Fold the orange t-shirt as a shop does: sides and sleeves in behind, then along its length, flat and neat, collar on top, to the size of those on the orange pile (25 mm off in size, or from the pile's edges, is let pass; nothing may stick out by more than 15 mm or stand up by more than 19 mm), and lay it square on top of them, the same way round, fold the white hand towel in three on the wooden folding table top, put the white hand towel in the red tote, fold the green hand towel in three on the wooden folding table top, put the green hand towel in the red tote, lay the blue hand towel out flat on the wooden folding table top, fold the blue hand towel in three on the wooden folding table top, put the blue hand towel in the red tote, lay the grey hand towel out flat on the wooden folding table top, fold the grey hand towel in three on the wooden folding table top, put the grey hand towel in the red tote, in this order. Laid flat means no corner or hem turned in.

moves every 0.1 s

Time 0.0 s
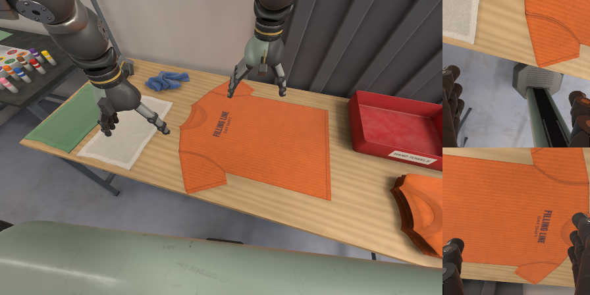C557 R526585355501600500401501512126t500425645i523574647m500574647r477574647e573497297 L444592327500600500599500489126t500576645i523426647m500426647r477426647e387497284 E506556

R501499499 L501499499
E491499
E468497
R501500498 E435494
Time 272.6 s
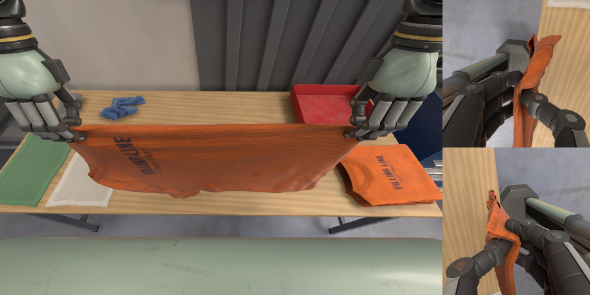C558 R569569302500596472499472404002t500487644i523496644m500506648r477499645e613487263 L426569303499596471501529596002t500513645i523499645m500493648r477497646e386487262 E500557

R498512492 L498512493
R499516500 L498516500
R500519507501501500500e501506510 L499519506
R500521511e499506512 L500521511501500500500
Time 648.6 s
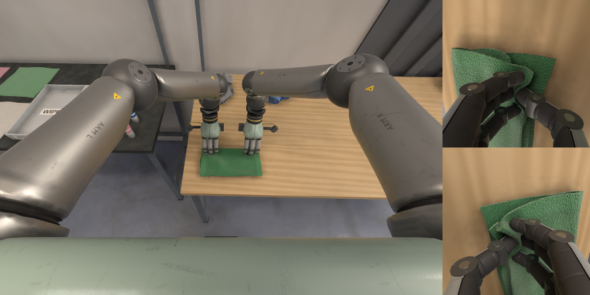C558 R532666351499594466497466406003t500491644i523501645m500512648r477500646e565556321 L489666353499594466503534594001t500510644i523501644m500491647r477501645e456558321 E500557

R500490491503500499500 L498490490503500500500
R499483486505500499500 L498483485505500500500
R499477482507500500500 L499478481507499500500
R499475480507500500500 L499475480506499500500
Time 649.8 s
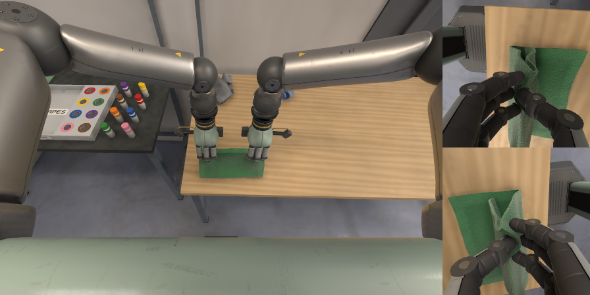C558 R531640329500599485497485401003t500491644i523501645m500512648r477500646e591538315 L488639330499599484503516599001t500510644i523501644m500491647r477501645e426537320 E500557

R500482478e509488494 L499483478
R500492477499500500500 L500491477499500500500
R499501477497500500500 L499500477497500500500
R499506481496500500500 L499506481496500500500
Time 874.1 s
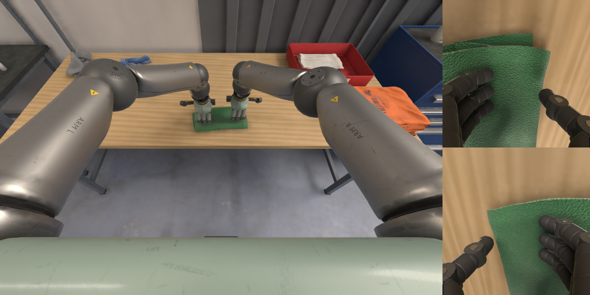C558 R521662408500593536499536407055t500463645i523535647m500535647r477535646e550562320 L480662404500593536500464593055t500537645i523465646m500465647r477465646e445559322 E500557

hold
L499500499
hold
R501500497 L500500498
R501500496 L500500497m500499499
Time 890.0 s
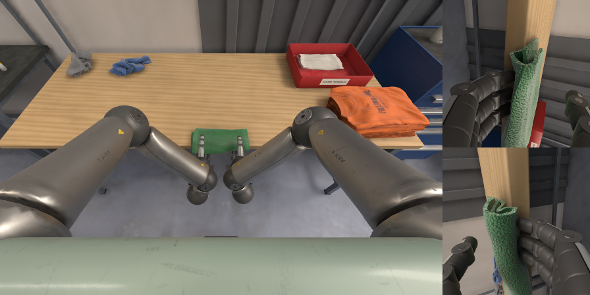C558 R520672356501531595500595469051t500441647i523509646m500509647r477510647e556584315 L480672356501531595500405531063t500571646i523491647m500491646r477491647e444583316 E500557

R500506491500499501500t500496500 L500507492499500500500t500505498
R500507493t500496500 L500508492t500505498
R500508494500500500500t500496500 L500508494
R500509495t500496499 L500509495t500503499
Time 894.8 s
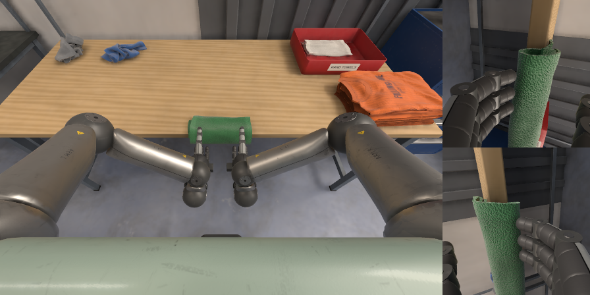C558 R520656349501531595500595469079t500413640i523509646m500509647r477510647e577585312 L480656349500532595500405532079t500588639i523491646m500491646r477491647e423585313 E500557

Rt500499499
Rt500498499
hold
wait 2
R500501500t500501500 L500501499
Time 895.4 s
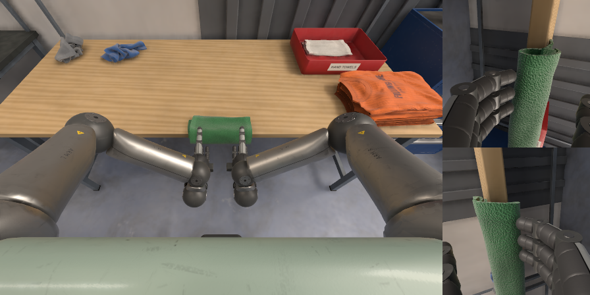C558 R520656349501531595499595469080t500412639i523509646m500509647r477510647e577585312 L480656349500531595500405531079t500588639i523491646m500491646r477491647e423585313 E500557

R500503501 L500502500
R500503501t500499500 L500503501
R500504501t500499500 L500504501
R500504501 L500504501
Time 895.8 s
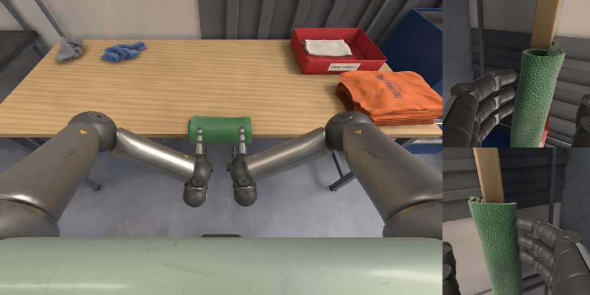C558 R520657350501531595499595469080t500412639i523509646m500509647r477510647e575585313 L480657350501531595500405531080t500588639i523491646m500491646r477491647e425585313 E500557

R500504501500499500500t500501500 L500504502
R500505501t500501501 L500504502
R500505502t500500501 L501504501
R500504502t500499500 L500505501
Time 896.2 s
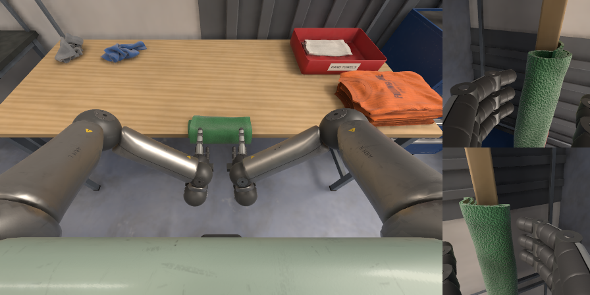C558 R520659351500531595500595469079t500413639i523509646m500509647r477510647e572584314 L480659351501531595500405531080t500588639i523491646m500491646r477491647e427584314 E500557

R499503501499500500500t500501500 L500505501
R500502503 L500502502
R501501504t500501500 L500500504
R500500504t500499499 L500499505
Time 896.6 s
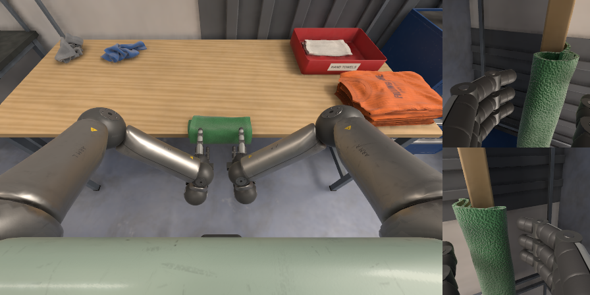C558 R520661353500532595500595468078t500414639i523509646m500509647r477510647e569582315 L480661353501531595500405531080t500588639i523491646m500491646r477491647e430583315 E500557

R499499505t500501501 L500499505
R500499505 L500499504
R500499505t500501501 L500499504
R500499504t500498499 L500499505
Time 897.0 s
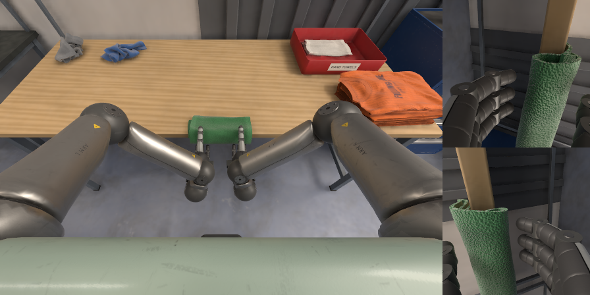C558 R520661355500532595500595468078t500414640i523509646m500509647r477510647e567580316 L480661355501531595500405531080t500588639i523491646m500491646r477491647e433581316 E500557

R500499504 L501499505
R500499504 L501500504
R500499504t500501500 L500500504
R500500505t500501500 L500499505
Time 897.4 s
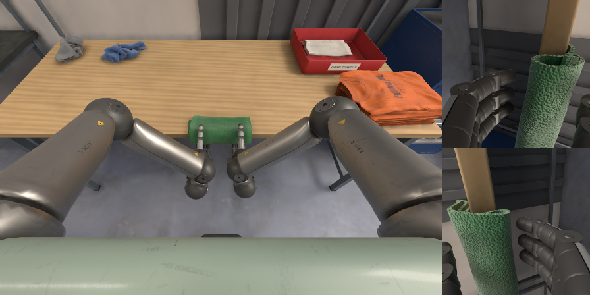C558 R520661357500532595500595468080t500412639i523509646m500509647r477510647e564577317 L480661358501531595500405531080t500588639i523491646m500491646r477491647e436578318 E500557

R499499505t500500501 L500499504
R499499505 L500499504
R500499504 L500499504
R500497504 L500497504
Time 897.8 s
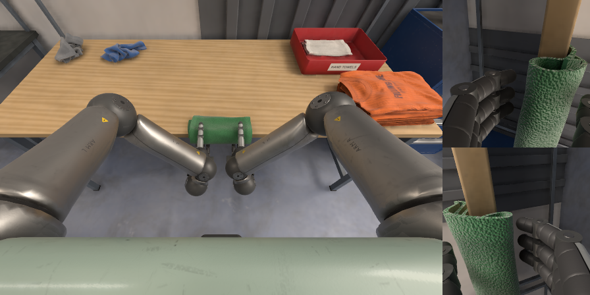C558 R520661360500532595500595468080t500413639i523509646m500509647r477510647e561575318 L480661360501531595500405531080t500588639i523491646m500491646r477491647e439576319 E500557

R500495502t500499500 L500496502
R500494500 L500494500
R500494499t500499500 L500493499
R500493498t500501500 L500493499
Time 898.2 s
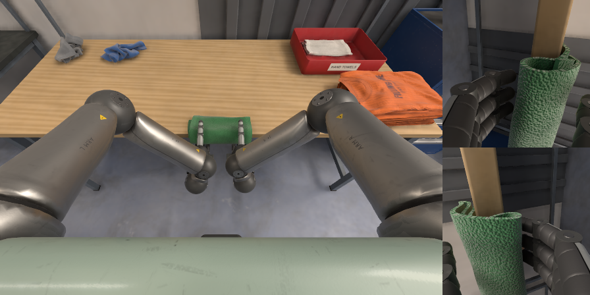C558 R520659361500532595500595468080t500412639i523509646m500509647r477510647e562573319 L480659361500531595500405531080t500588639i523491646m500491646r477491647e438574319 E500557

R500493498t500501500 L501494498
R500495496 L500494496
R500496494t500500501 L500495494
R500497493t500502501 L500497493
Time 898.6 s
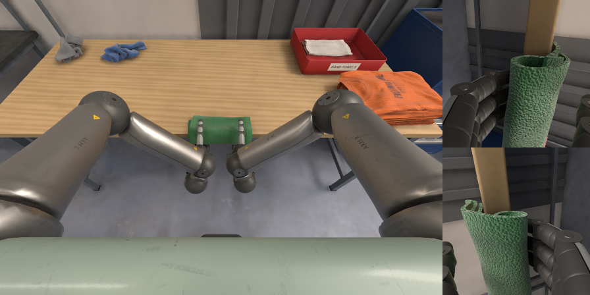C558 R520658360501532595500595468079t500413639i523509646m500509647r477510647e565574318 L480657360500531595500405531080t500588639i523491646m500491646r477491647e434575318 E500557

R500496494t500499500 L500497493
R500497494 L500497494
R499497494t500498499 L501496494
R500496494 L500496494
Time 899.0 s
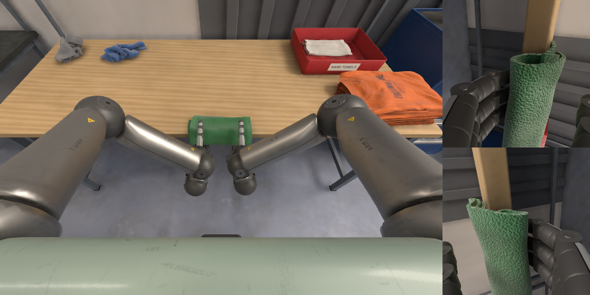C558 R520656358500532595500595468079t500413639i523509646m500509647r477510647e569576317 L480656358500531595500405531080t500588639i523491646m500491646r477491647e431577317 E500557

R500495494 L500496494
R500496494t500501500 L500496494e495498500
R500497494 L501495494
R500496494t500500501 L501495494
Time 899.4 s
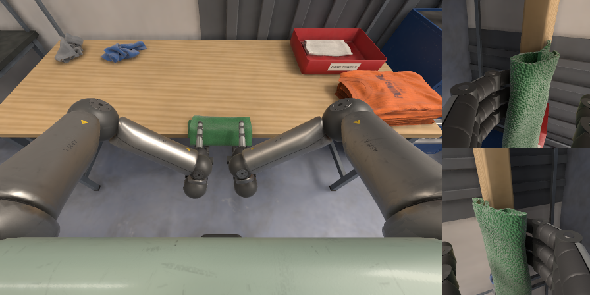C558 R520655356500532595500595468079t500413639i523509646m500509647r477510647e572578316 L480655356500531595500405531080t500588639i523491646m500491646r477491647e427578317 E500557

R500495495 L500496494
R500496495t500499499 L499497495
L500498497
hold
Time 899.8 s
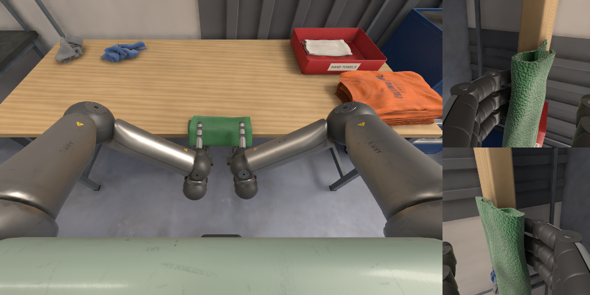C558 R520654354500532595500595468079t500413639i523509646m500509647r477510647e575580315 L480654354500531595500405531080t500588639i523491646m500491646r477491647e425580316 E500557

Rt500501501
R500498499t500502502 L500499499
Rt500501501
R500498499t500499500 L500498499
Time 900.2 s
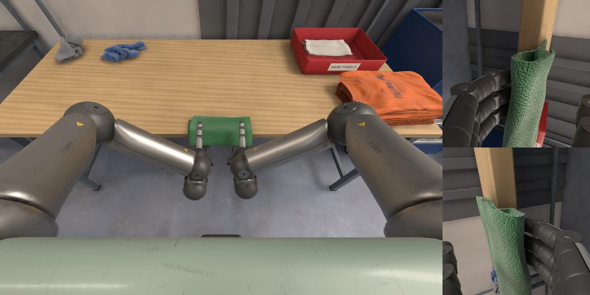C558 R520654354500532595500595468079t500413639i523509646m500509647r477510647e575580315 L480654354500531595500405531080t500588639i523491646m500491646r477491647e425580316 E500557

R500497499 L500497499
R500495500 L500495500
R500494501501500500500t500501500 L500493501
R500493501t500501500 L500493501
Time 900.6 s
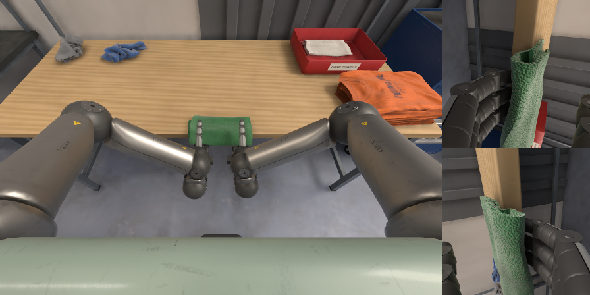C558 R520652355500531595500595469079t500413639i523509646m500509647r477510647e576579315 L480652355500531595500405531080t500588639i523491646m500491646r477491647e424579316 E500557

R500493501t500499500 L500493501
R500493502t500499500 L501493502
R500494502 L501494503
R500494502 L500494503
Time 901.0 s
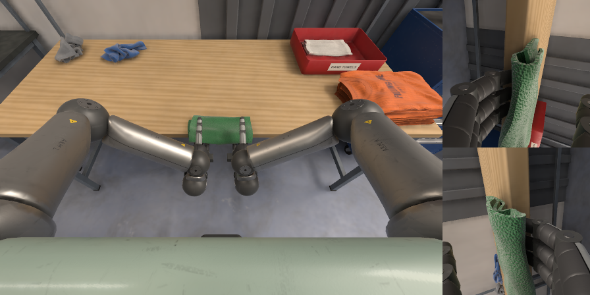C558 R520650356500531595500595469080t500412639i523509646m500509647r477510647e577578315 L480650356500531595500405531080t500588639i523491647m500491646r477491647e423578316 E500557

R500493503t500501500 L500494503
R500494503t500501500 L500494502
R500496501t500499500 L500495501
Rt500499500
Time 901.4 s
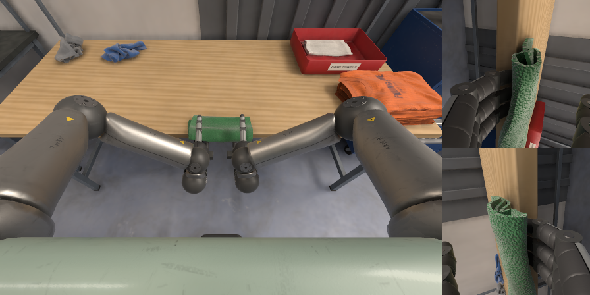C558 R520648357500531595500595469080t500412639i523509646m500509647r477510647e577576316 L480648357500531595500405531080t500588639i523491647m500491646r477491647e422576316 E500557

R500498499
Rt500501500
Rt500501501
Rt500500501
R500500498t500499500 L500500498
R500502497t500501500 L500501497
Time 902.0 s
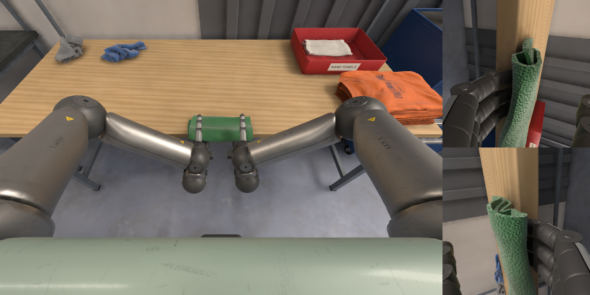C558 R520648357500531595500595469079t500413639i523509646m500509647r477510647e578576316 L480648357500531595500405531080t500588639i523491647m500491646r477491647e422576316 E500557

R500504495 L501503495
R500505493t500501500 L501504493500501500500
R499505494t500499499 L500505494
R500506496500501499500t500500501 L500506496
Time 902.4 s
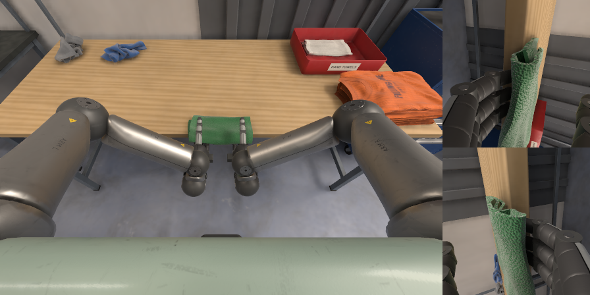C558 R520650355500531595500595469078t500414639i523509646m500509647r477510647e577579315 L480650355501531595501405531080t500588639i523491647m500491646r477491647e423577316 E500557

R500506498t500502501 L500506498
R500505499500500500500t500500501 L500505499
Rt500499499
Rt500498499 L500500499
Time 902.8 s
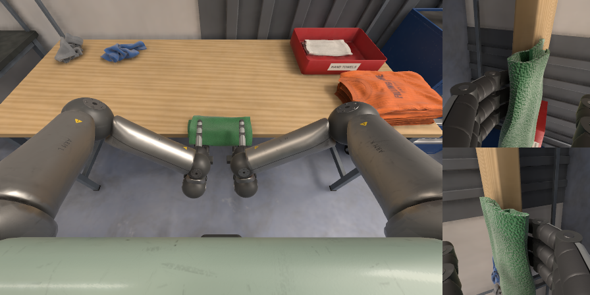C558 R520652355501531595500595469079t500413640i523509646m500509647r477510647e575580315 L480652355501531595501405531080t500588639i523491647m500491646r477491647e425577316 E500557

hold
hold
R500501499t500501500 L501500499
R500506499t500501500e497501503 L500506499e502506500
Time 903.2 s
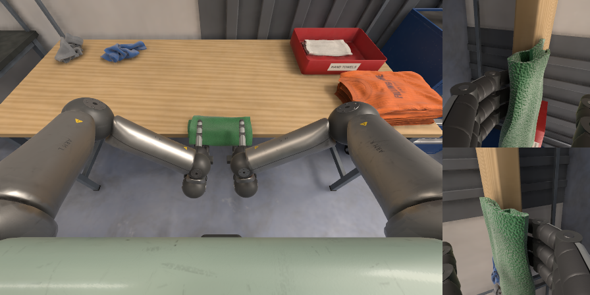C558 R520653355501531595500595469080t500412639i523509646m500509647r477510647e575580315 L480652355501531595501405531080t500588639i523491647m500491646r477491647e425577317 E500557

R500514499t500499500e498510502 L500514499e501515500
R500519499t500499500e498519501 L500520499e501520500
R500519499e499519501 L500519499e501519501
R500515499t500501500e499515501 L500514499e500515501
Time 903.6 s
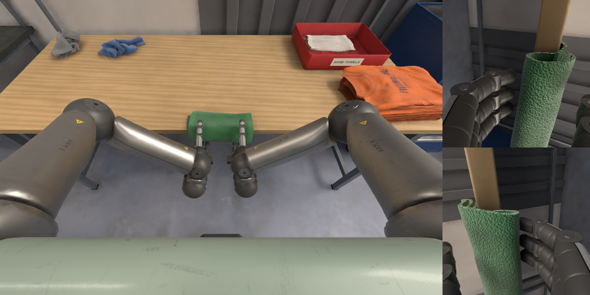C558 R520653355501531595500595469080t500412639i523509646m500509647r477510647e575579315 L480653355501532595500405532080t500588639i523491647m500491646r477491647e425578316 E500557

Rt500501501e499507501 L500506499
Rt500500501
R500499498t500499500
Rt500501500
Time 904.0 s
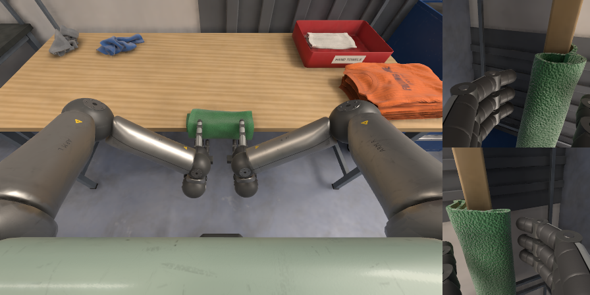C558 R520652355501531595500595469079t500413639i523509646m500509647r477510647e576579315 L480652355501531595500405531080t500588639i523491647m500491646r477491647e425578316 E500557

hold
Rt500501500
Rt500499499
R499499501t500500501 L501499500
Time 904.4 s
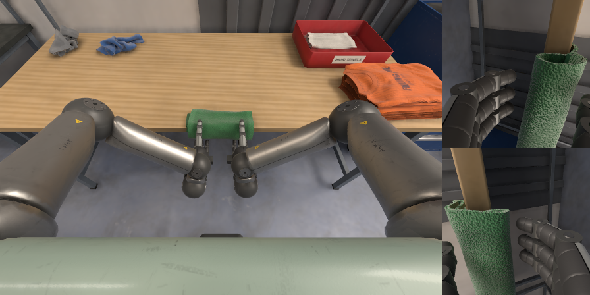C558 R520652355501531595500595469078t500414639i523509646m500509647r477510647e575579315 L480652355501531595500405531080t500588639i523491647m500491646r477491647e425578316 E500557

R499499503t500502501 L501499503
R500499505t500500501 L500499505
R500500505t500498499 L500500504
R499500504 L500500504500499500500
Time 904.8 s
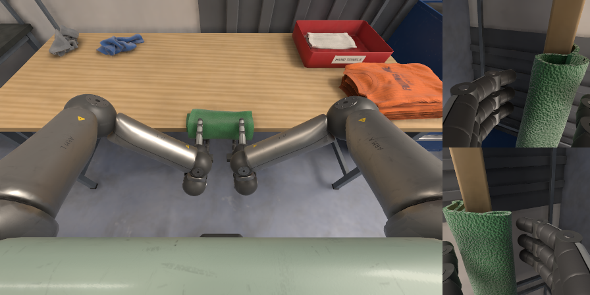C558 R520653357501531595500595469079t500413639i523509646m500509647r477510647e573577316 L480652357501531595500405531080t500588639i523491647m500491646r477491647e427576317 E500557

R499500504500500501500t500499499 L500500505
R500499505t500501500 L500499504
R500499505t500501500 L501499504
R500499504t500499499 L500500504
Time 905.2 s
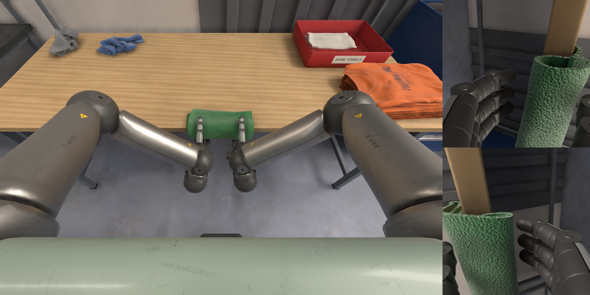C558 R520653360501531595500595469079t500413639i523509646m500509647r477510647e570574318 L480653360501531595500405531080t500588639i523491647m500491646r477491647e430574318 E500557

R500499504t500500501 L500499505
R499499505t500502501 L500499505
R499499504t500501501 L500499504
R500499504t500499499 L500499504
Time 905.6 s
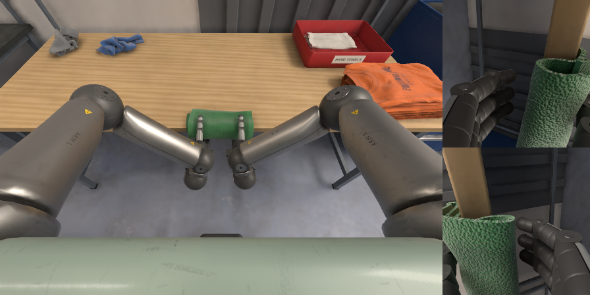C558 R520653362501531595500595469078t500414640i523509646m500509647r477510647e568571319 L480653362501531595500405531080t500588639i523491647m500491646r477491647e433571320 E500557

R500499505t500498499 L500499504
R500499505 L501500504
R500499504 L500499505
R500499504t500501500 L500499505
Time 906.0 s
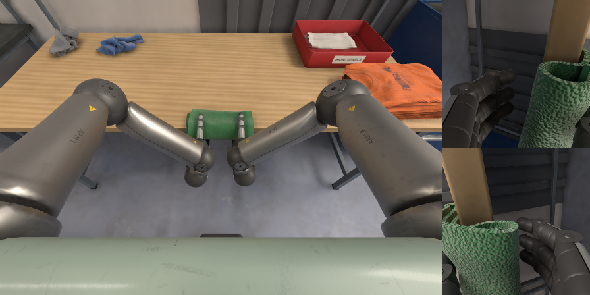C558 R520653365501531595500595469080t500412639i523509646m500509647r477510647e565568320 L480653365501531595500405531080t500588639i523491647m500491646r477491647e436568321 E500557

R500501504 L500501504
R500502504t500501500 L500502503
R500502504 L500502503
R500502504t500502502 L500502504
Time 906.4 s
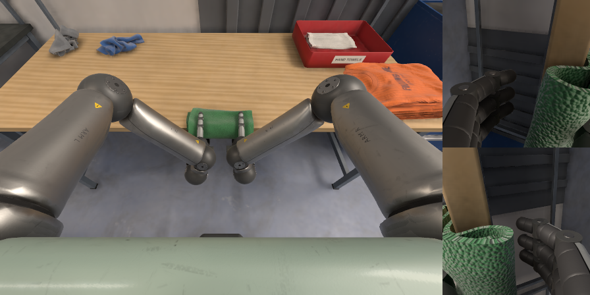C558 R520654367501531595500595469079t500413639i523509646m500509647r477510647e561566320 L480653367501531595500405531080t500589638i523491647m500491646r477491647e440566321 E500557

R499503503t500503502 L500503504
R500499499t500502501 L500499499500500500500
Rt500500501
L500500499499500500500
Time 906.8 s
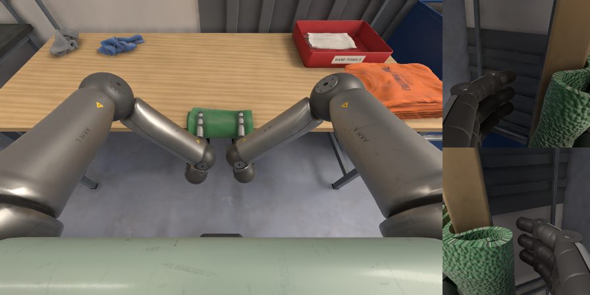C558 R520654368501531595500595469079t500413639i523509646m500509647r477510647e560566321 L480653368501531595500405531081t500590637i523491647m500491646r477491647e441565322 E500557

Rt500500501
Rt500501501
hold
Rt500502501
hold
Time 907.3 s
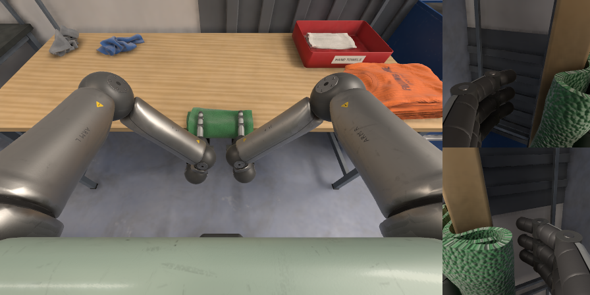C558 R520653367501531595500595469081t500411638i523509646m500509647r477510647e561565321 L480653367501531595500405531081t500590638i523491647m500491646r477491647e441565322 E500557

Rt500501501
Rt500499500
Rt500500501
Rt500502501
Rt500503502
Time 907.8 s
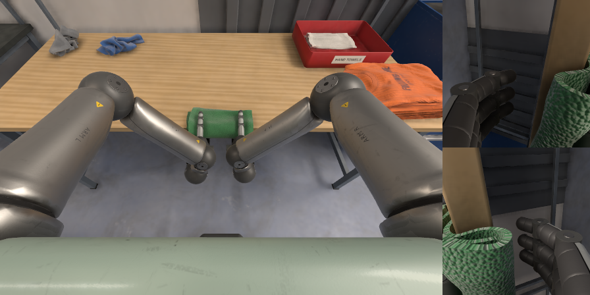C558 R520653368501531595500595469082t500411638i523509646m500509647r477510647e561565321 L480653367501531595500405531081t500590638i523491647m500491646r477491647e441565322 E500557

Rt500502501
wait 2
Rt500500501
Rt500501501
Rt500500501
Rt500502501
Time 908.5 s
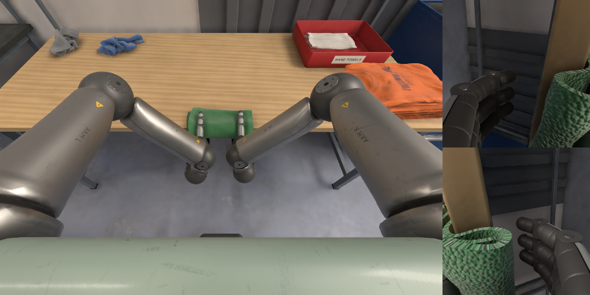C558 R520653367501531595500595469081t500411638i523509646m500509647r477510647e561565321 L480653367501531595500405531081t500590638i523491647m500491646r477491647e440565322 E500557

hold
R500500499 L500500498
R500499498t500501501 L500500497
L500500495
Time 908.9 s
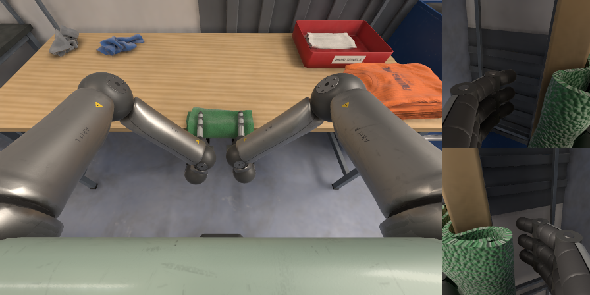C558 R520653367501531595500595469081t500411638i523509646m500509647r477510647e561566321 L480654367501531595500405531081t500590638i523491647m500491646r477491647e440565321 E500557

R500500498 L500499494
R500500497t500502501 L500499493
R500500497 L500500494
R500499497t500502501 L501500494500500500500
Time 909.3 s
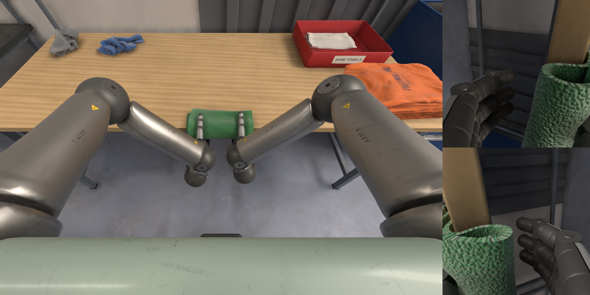C558 R520654366501532595500595468080t500412638i523509646m500509647r477510647e562566320 L480654365501532595500405532081t500589638i523491647m500491646r477491647e437568321 E500557

Rt500500501 L501499495
R499499498 L500499496
hold
R500500499t500501501
hold
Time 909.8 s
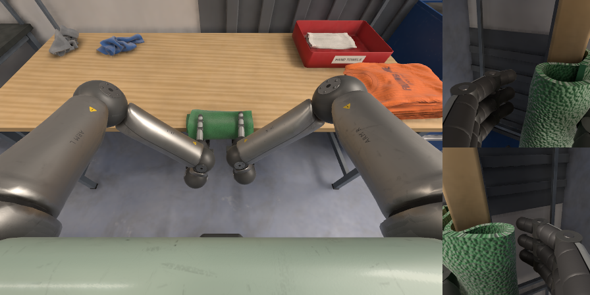C558 R520654366501531595500595469081t500411638i523509646m500509647r477510647e562567320 L480654364501532595500405532081t500589638i523491647m500491646r477491647e436569320 E500557

Rt500502501
hold
Rt500501501
hold
L500498498
L500496498
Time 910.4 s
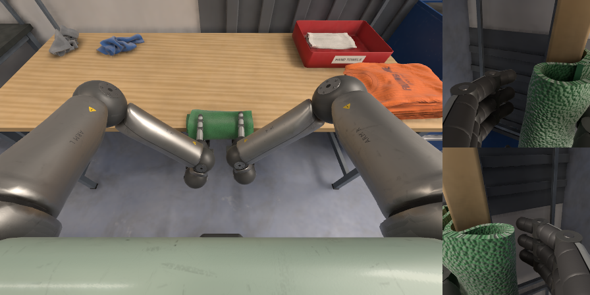C558 R520654366501531595500595469081t500411638i523509646m500509647r477510647e562567320 L480653363501532595500405532080t500589638i523491647m500491646r477491647e435569320 E500557

L500493499
L500490500
L500492503
L500496506
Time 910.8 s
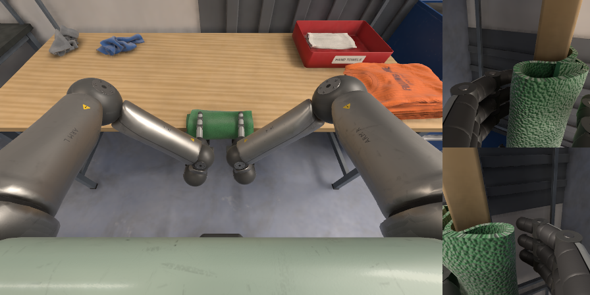C558 R520654366501531595500595469081t500411638i523509646m500509647r477510647e562567320 L480651365501532595500405532080t500588638i523491647m500491646r477491647e433568320 E500557

L501498509
L500498510
L500500508
L500504505
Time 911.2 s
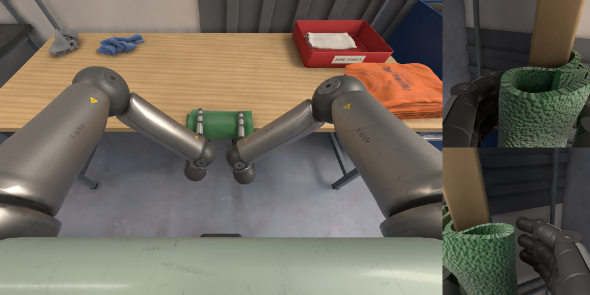C558 R520654366501531595500595469081t500411638i523509646m500509647r477510647e562567320 L480650368501531595500405531080t500588638i523491647m500491646r477491647e439562322 E500557

L500506502
L500505501
L500503500
hold
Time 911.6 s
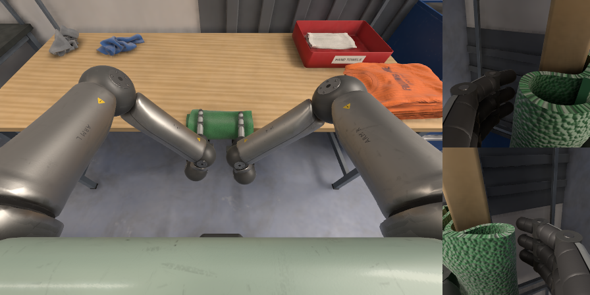C558 R520654366501531595500595469081t500411638i523509646m500509647r477510647e562567320 L480653370501531595500405531080t500589638i523491647m500491646r477491647e443562322 E500557

hold
hold
hold
L500500499
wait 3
L500500497
L500500496
L500501495
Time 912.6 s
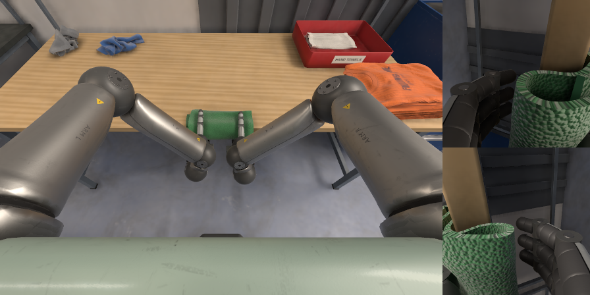C558 R520654366501531595500595469081t500411638i523509646m500509647r477510647e562567320 L480653369501532595500405532081t500589638i523491647m500491646r477491647e442563322 E500557

L500500495
L500500494
L500500494
L500499495
